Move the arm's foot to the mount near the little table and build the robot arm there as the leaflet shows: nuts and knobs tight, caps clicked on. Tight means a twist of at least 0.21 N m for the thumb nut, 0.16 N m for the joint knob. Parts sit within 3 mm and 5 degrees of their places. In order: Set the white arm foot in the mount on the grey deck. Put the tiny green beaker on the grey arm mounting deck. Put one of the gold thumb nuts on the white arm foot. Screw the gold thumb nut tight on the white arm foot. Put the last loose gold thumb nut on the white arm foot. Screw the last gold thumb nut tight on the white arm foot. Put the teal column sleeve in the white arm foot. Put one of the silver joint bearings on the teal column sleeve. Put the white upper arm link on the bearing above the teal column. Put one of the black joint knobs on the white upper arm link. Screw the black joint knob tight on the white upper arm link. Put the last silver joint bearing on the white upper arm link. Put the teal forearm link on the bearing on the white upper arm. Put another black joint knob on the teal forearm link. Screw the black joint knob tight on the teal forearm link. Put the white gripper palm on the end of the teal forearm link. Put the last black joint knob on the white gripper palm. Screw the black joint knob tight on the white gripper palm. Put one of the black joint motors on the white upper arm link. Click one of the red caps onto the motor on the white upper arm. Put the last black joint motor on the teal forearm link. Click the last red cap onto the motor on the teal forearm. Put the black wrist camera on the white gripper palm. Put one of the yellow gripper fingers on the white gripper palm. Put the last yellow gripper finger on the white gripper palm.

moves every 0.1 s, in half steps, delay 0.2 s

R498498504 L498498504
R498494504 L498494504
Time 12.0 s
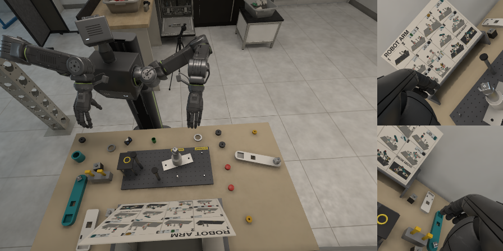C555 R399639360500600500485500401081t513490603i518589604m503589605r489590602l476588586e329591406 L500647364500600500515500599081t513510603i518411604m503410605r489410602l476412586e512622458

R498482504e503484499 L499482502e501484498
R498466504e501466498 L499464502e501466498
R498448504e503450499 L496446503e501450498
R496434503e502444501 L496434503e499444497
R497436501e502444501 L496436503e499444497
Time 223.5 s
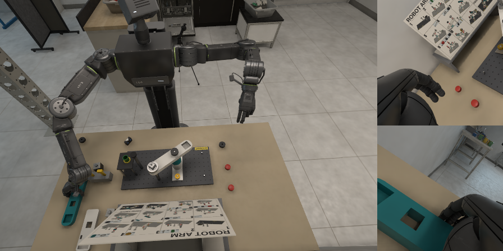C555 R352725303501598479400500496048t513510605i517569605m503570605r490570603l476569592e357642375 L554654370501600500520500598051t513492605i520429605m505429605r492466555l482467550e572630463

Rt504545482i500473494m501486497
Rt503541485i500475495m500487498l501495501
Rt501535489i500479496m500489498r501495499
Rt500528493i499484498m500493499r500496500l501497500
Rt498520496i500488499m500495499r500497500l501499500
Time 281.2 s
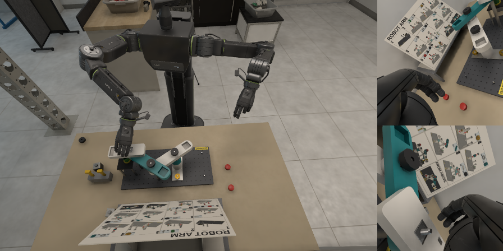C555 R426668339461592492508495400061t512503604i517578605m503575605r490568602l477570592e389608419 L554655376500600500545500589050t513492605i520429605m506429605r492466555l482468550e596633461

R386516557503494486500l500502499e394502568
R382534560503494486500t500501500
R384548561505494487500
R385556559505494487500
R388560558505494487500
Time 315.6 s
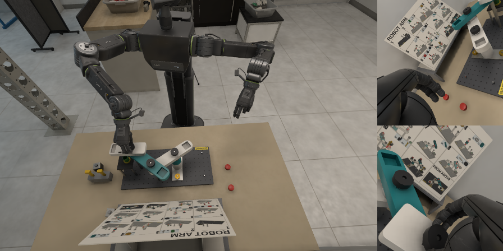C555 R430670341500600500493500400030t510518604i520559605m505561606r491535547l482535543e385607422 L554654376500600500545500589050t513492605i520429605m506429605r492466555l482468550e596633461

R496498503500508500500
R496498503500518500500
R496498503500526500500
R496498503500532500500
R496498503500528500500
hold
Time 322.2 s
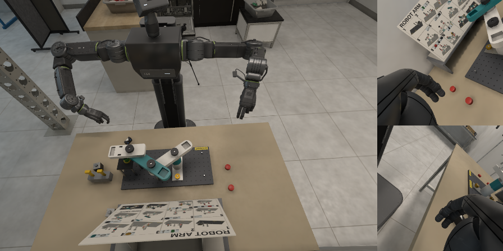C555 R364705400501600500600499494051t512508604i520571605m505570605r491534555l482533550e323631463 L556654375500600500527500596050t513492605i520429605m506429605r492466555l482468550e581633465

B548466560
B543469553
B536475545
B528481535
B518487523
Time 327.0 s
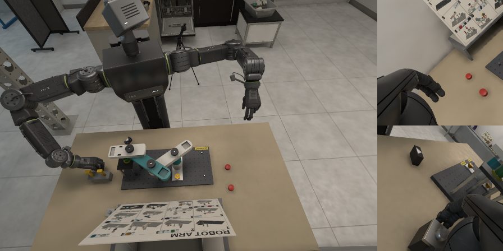C555 R371719339500600500597500524029t513519604i520560605m505561605r492533550l482533545e314632379 L561654374500600500497500600050t513492605i520429605m506429605r492466555l482468550e557633467

R499480502
R499458502
R501432503t503528490i498486496r500501499l500501499
R501410503
R502388501
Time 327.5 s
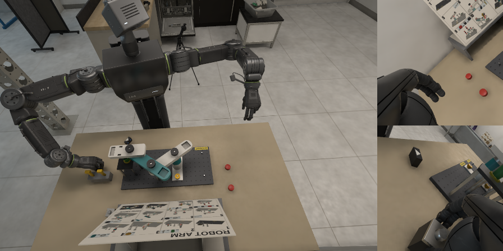C555 R370716339500600500597500524029t512519604i520560605m506561605r492534548l482534544e313632380 L561654374500600500497500600050t513492605i520429605m506429605r492466555l482468550e557633467

R506374501
R514368503500498500500r500501499
R525368504
R542374506503496499500
R560380507503494499500
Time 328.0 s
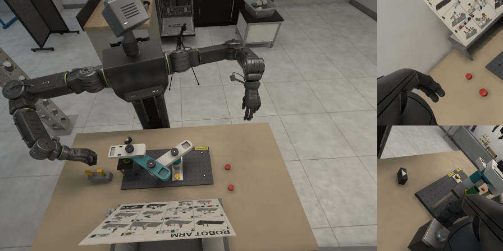C555 R372694339500600499597500524029t513519604i520560605m506561605r492535547l482535543e311630390 L561654374500600500497500600050t513492605i520429605m506429605r492466555l482468550e557633467

R579390508503492499500
R594400511500490500500
R604414512500488500500
R612426514501488498500
R621440515501488498500
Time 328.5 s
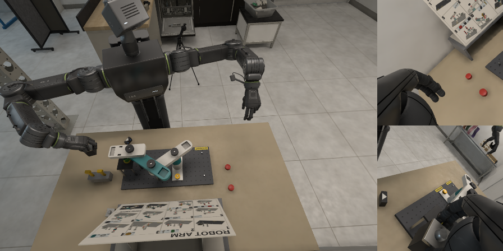C555 R385669340499600500596501528029t513519604i520560605m506561605r492536547l482535543e312628383 L561654374500600500497500600050t513492605i520429605m506429605r492466555l482468550e557633467

R626450515501488498500e560466391
R630460515501488498500e573462389
R632468516501486498500e585458391
R635478515499486497500e597462395
R636486516499486497500e607466401
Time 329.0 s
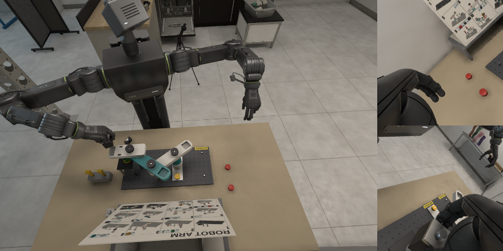C555 R410656343499600500593501537029t513519604i520560605m506561605r492536547l482535543e323622361 L561654374500600500497500600050t513492605i520429605m506429605r492466555l482468550e557633467

R636492516499488497500e616468410
R636498516499488497500e625474419
R635504515499488497500e632478430
R635512515499486497500e634486440
R635518515499486497500e635496450
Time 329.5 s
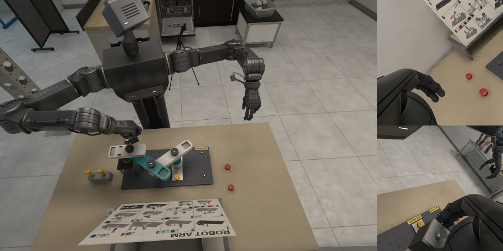C555 R439653346499600500589501546029t513519604i520560605m506561605r492536547l482535543e346614341 L561654374500600500497500600050t513492605i520429605m506429605r492466555l482468550e557633467

R633524514499488497500e639502461
R631530513499488497500e638510471
R629536512499488497500e635518481
R622546513499488497500e632524491
R612552512499490497500
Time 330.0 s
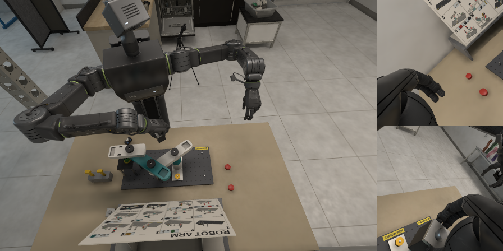C555 R467657349499600500584501555029t513519604i520560605m506560605r492536547l482535543e376613331 L561655374500600500497500600050t513492605i520429605m506429605r492466555l482468550e557633468

R590560509499492497500
R569562507499494497500
R541560504497496496500
R520552501
R504536500
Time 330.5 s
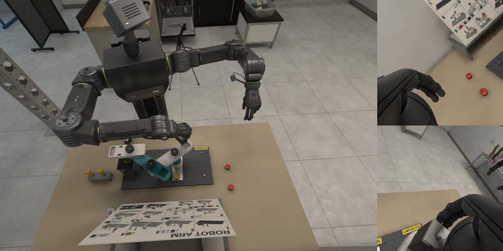C555 R490668351499600501579501561029t513519604i520560605m506560605r492536547l482535543e399620330 L561655374500600500497500600050t513492605i520429605m506429605r492466555l482468550e557633467

hold
hold
R497500501
hold
hold
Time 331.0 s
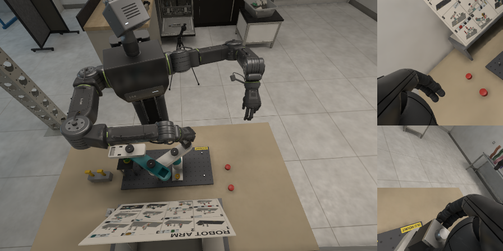C555 R493675351500600500579500561029t513519604i520560605m506560605r492536547l482535543e402624330 L561654374500600500497500600050t513492605i520429605m506429605r492466555l482468550e557633468

hold
hold
R495498502
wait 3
R497496501
hold
hold
R497498501
R497502501502500501500
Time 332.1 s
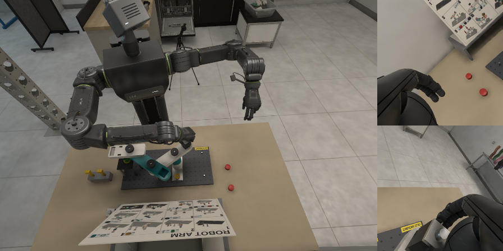C555 R492675351500600500579500561029t513519604i520560605m506560605r492536547l482535543e402624330 L561654374500600500497500600050t513492605i520429605m506429605r492466555l482468550e557633468

R496506500
R496508500
R497510501e506500501
R496512503
R498512504
R496512503
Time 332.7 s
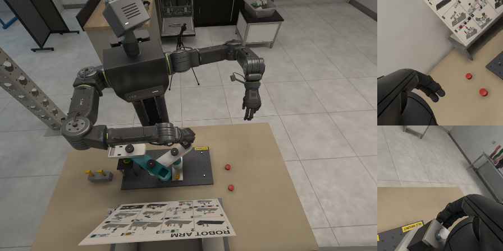C555 R492677351499600501579500561029t513519604i520560605m506560605r492536547l482535543e402625330 L561655374500600500497500600050t513492605i520429605m506429605r492466555l482468550e557633468

R497512501
R497512501
R499510502
hold
hold
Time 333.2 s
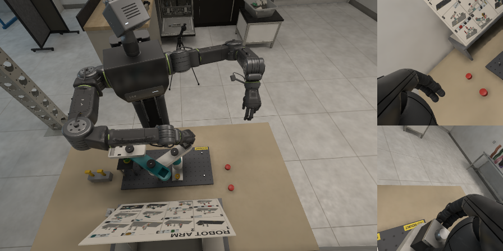C555 R492680351499600501579500561029t513519604i520560605m506560605r492536547l482535543e402626330 L561654374500600500497500600050t513492605i520429605m506429605r492466555l482468550e557633468

hold
Rt501522493i500490498m499489496 L492522489500508500500t500497500i500502500m500503500
R497498501t500508499i500497500m500496499 L486548475500516500500t500496500m500502500
R497496501t500499500i500501500m500501500 L481576458500524500500t500488499i500506500m500506499r500500499l501499499
R497492501t500499500i499501500m500501500 L477592449500528500500t500499500i500501500m500501500r500500501l501500500
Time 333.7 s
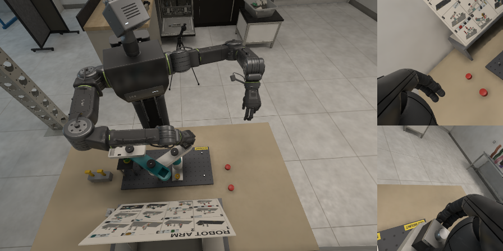C555 R492681351499600501579500561030t513518604i520560605m505560605r492536547l482535543e402627330 L561655373500600500498500600050t513492605i520430605m506430605r492466555l482468550e557633467

R496478500t500499500i500502500m500502500 L475602446498530499500t500490499i500506499m500506499r500500499l501500499
R491462500500502500500t500498500i500502500m500502500 L472608442498532499500t500504500i500499500m500499500r500500501l500500501
R472448494500508500500t500494500i500506500m500505500r500499501l500500501 L472610442498534499500i500499500
R448440488499518502500t500491500i500509500m500508500l501498502 L473612440498534499500
R419440477500528500500t500493500i500506500m500506500r500498505l500499503e410448495 L473612440498534499500
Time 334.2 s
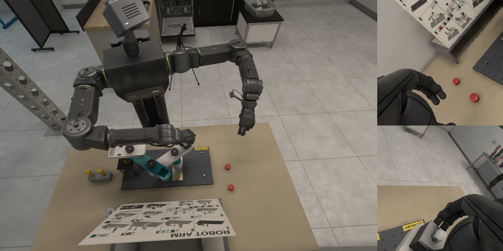C555 R492678351500600501579500561035t513516605i520563605m505563605r492536547l482535543e402625330 L557674363500600501517499598035t513483604i520435605m506435605r492466555l482467549e560630459

R395446471500536500500r500499504l501498504e382448501 L471610439498534499500
R379454467500542500500t500499500l500499505e370450510 L471608439498534499500e505502387
R373462466500544500500r500500502e360460521 L472606442498532499500e497514385
R371468465500546500500e361468532 L476598447498530499500e490526395
R369472465502546501500r500500502e362478542 L480588453498526499500e487538409
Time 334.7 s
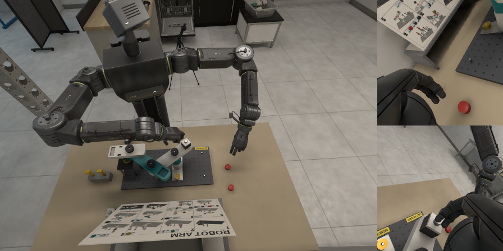C555 R473666345500600500591500541051t512508605i520571605m506570605r492534552l482532548e376613331 L551700348500600501544499590043t513488604i520433605m506433605r492466556l482467550e563628434

R369476465502548501500l500500501 L480574460496522498500e485542426
R367478465501548503500r500500502 L483560468496518500500e485538440
R367482465501548503500 L488538480498512499500e488526459
R367484465501546503500 L494518490498506499500
R368486464501546503500 L496504498
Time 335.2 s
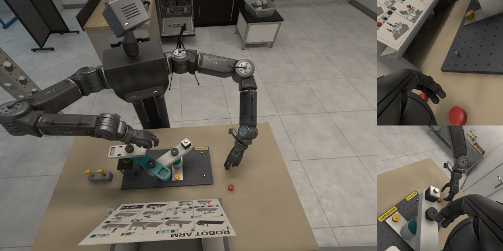C555 R449661337500600500599500511051t512508605i520571605m506570605r492534554l482532550e352610339 L548716340500600501558500581043t513488604i520433605m506433605r492466556l482467550e561635421

R369486465501546503500
R369488465501548503500
R369488465499548502500
R368490464499548502500
R368490464499548502500
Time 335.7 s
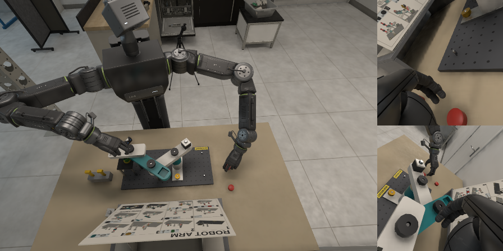C555 R422658329500600500597500478051t512508605i520571605m506570605r492534555l482532550e328616356 L547718338500600500560500580043t513488604i520433605m506433605r492466556l482467550e560636418

R368492464501548503500
R368494464501548503500
R368494464501548503500
R369494465501546503500
R372494464501546503500e483534557
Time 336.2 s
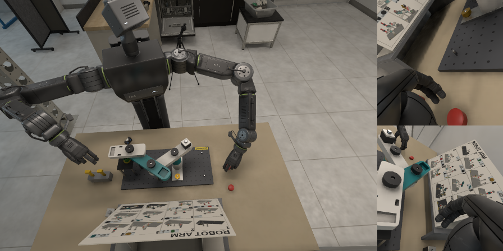C555 R395656321500600500584500446051t512508605i520571605m506570605r492534555l482532550e315625375 L547718338500600500560500580043t513488604i520433605m506433605r492466556l482467550e560636418

R377496467501544503500e489532546
R391496471499540502500
R407498475499534502500
R438500485499522502500
hold
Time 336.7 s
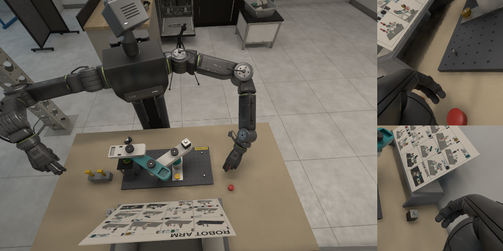C555 R369655313500600500562500422051t512508605i520571605m505570605r492534555l482532550e311632388 L547718338500600500560500580043t513488604i520433605m506433605r492466556l482467550e560636418

hold
hold
hold
hold
R499498502
L501508503
